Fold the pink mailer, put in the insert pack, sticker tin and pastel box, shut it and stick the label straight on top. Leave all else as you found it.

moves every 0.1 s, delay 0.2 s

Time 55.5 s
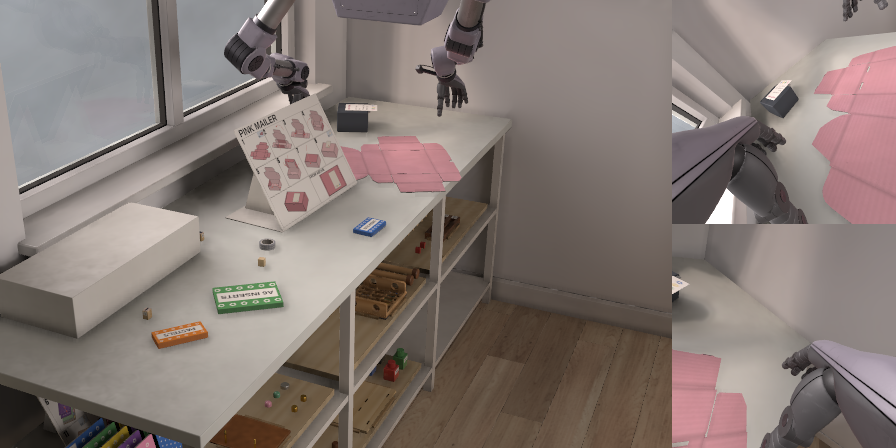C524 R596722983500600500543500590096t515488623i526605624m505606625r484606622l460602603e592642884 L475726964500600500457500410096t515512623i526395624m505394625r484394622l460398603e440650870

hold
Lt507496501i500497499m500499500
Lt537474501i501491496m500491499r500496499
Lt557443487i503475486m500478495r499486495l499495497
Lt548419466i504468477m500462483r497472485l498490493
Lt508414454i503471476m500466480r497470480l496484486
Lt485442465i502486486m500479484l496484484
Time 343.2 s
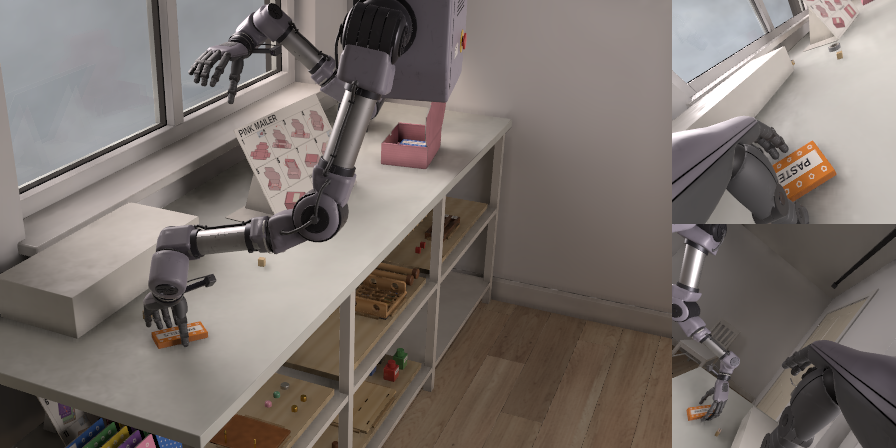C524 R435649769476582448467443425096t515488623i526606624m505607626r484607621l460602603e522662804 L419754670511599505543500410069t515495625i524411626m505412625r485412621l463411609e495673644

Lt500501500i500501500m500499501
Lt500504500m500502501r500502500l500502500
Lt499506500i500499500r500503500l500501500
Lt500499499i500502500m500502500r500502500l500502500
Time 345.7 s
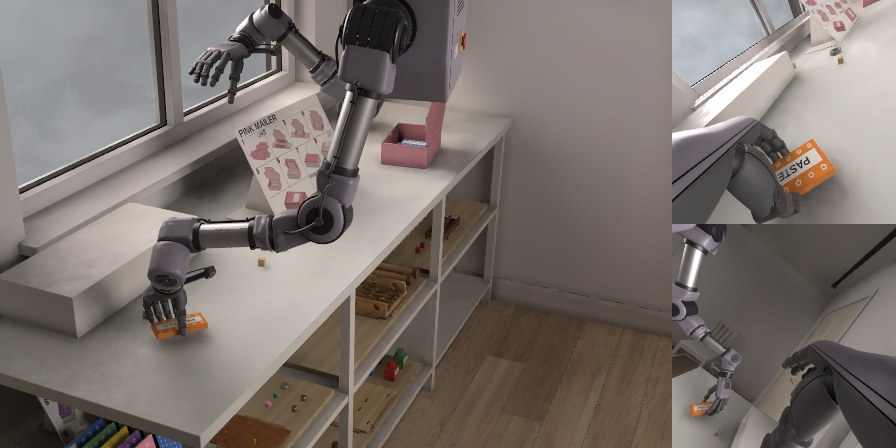C524 R435649769477582448467443425096t515488623i526606624m505607626r484607621l460602603e522662804 L419744670511599505543500410046t515482624i523421625m505421625r486421621l466425609e500674640

L507453480500486499500
L507453475500483500500
L507454474501482500500
L507458477501484500500l500502500
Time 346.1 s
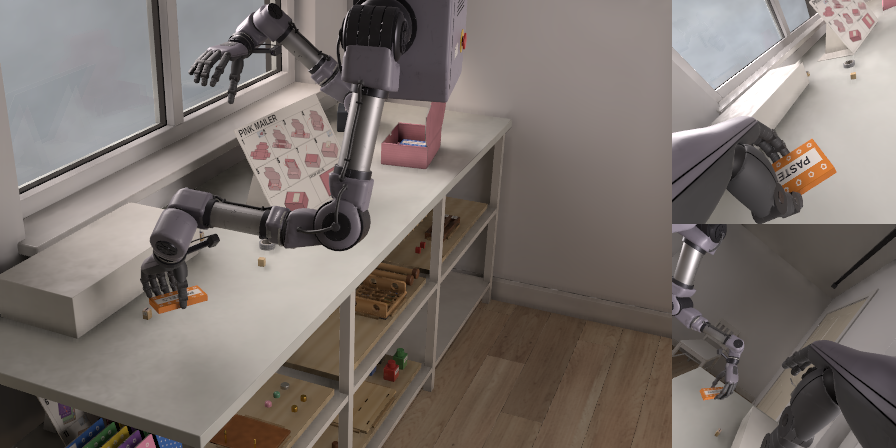C524 R435649769477582448467443425096t515488623i526606624m505607626r484607621l460602603e522662804 L421725664510599506557499418046t515482624i523421625m505421625r486421621l466425609e510672628

L504472486501489499500
L502489495
L500500500
hold
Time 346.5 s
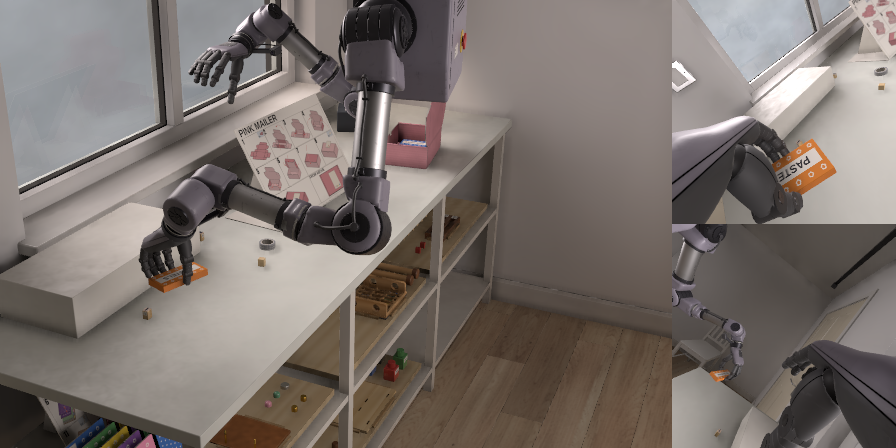C524 R435649769477582448467442425096t515488623i526606624m505607626r484607621l460602603e522662804 L424711656509599509572500430046t515482624i523421625m505421625r486421621l466426609e514668616

hold
hold
B499498499
B497493495
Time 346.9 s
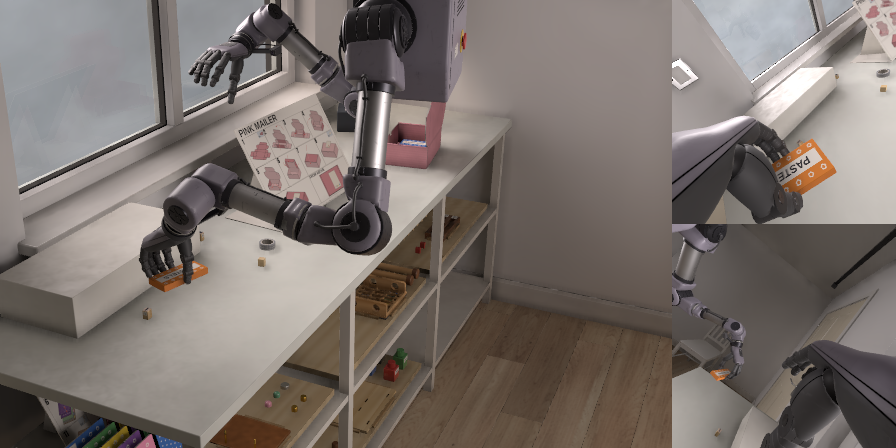C524 R435649769476582448467443425096t515488623i526606624m505607626r484607621l460602603e522662804 L424711656509599509572500430046t515482624i523421625m505421625r486421621l466427609e514668616

B493485489
B488477483
B484469478
B481462473
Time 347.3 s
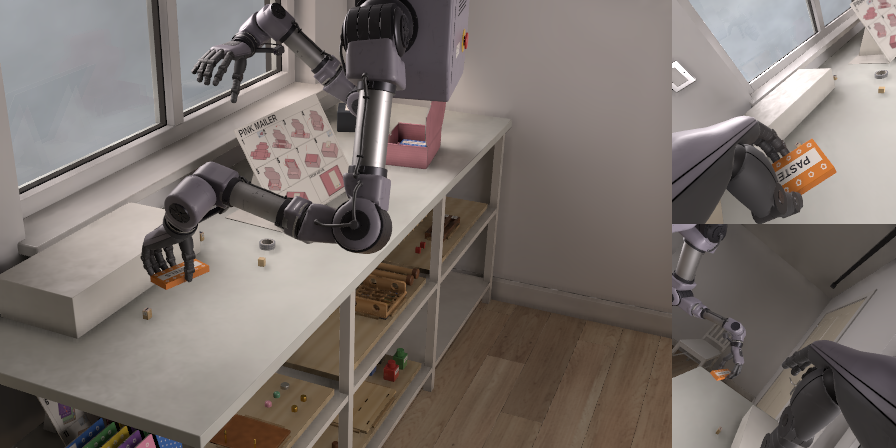C524 R439649774475582448465443426096t515488623i526606624m505607626r484607621l460602603e528662809 L425711662509599509570500429046t515482624i523421625m505421625r486421621l466427609e515668621

B477455468
B474450464
B471445460
B468441457
